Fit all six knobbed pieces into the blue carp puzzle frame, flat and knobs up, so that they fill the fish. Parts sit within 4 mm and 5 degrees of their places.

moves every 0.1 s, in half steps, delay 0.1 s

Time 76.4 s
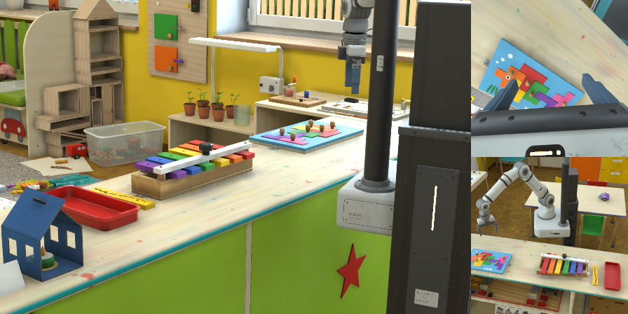C515 R584598804500600501502501400110e607502722

R518480432
R511490461
hold
R501500496498500499500
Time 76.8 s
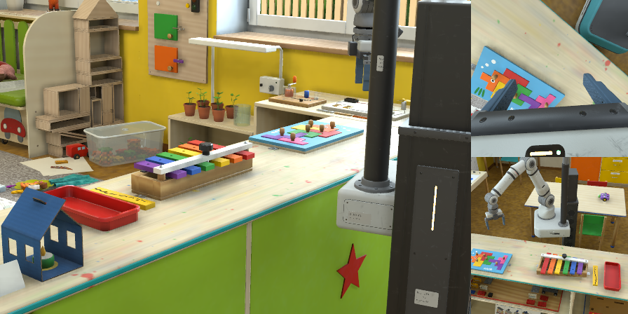C515 R588594789500600501502501400110e611494709

R500500500
hold
hold
hold
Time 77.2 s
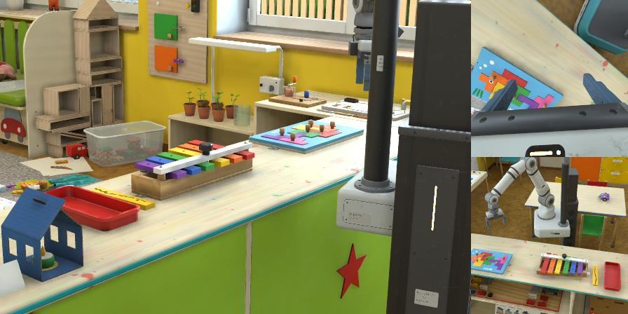C515 R589594788500600500502500400110e611494708

hold
hold
hold
hold
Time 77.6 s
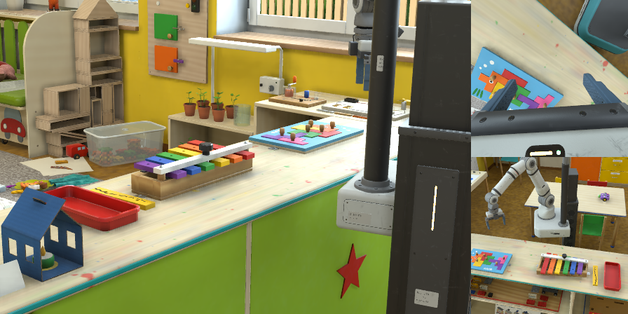C515 R589594788500600500502500400110e611494709

hold
hold
hold
hold
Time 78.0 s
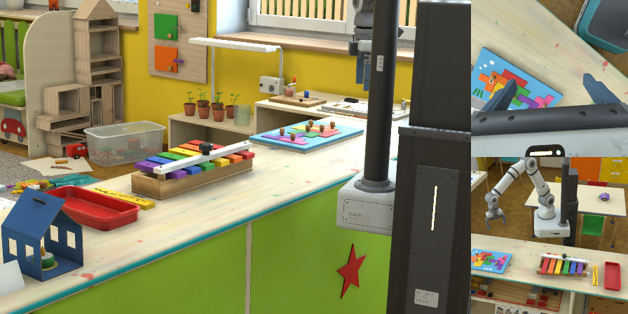C515 R588594788500600500502500400110e611494709

done
